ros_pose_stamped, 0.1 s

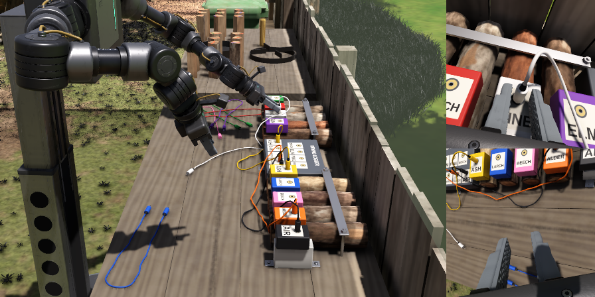R 473 -398 1140, 33 41 -85, 30 -90 -32, 27. L 657 342 972, 81 3 -58, 4 -100 0, 22. Base. Camera 590 -1634 1701, -6 91 -42, 100 7 0
right_pose: {position: {x: 0.4727, y: -0.3975, z: 1.1402}, orientation: {x: -0.954, y: -0.118, z: -0.195, w: 0.193}}
right_gripper: {position: 0.0266}
left_pose: {position: {x: 0.6569, y: 0.3424, z: 0.9716}, orientation: {x: -0.889, y: -0.016, z: -0.457, w: 0.008}}
left_gripper: {position: 0.0222}
base: {forward: 0.0000, left: 0.0000, turn_left: 0.000}

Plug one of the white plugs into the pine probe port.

right_pose: {position: {x: 0.4531, y: -0.3844, z: 1.1209}, orientation: {x: -0.964, y: -0.039, z: -0.167, w: 0.205}}
left_pose: {position: {x: 0.6519, y: 0.3421, z: 0.9758}, orientation: {x: -0.890, y: -0.016, z: -0.455, w: 0.007}}
left_gripper: {position: 0.0280}
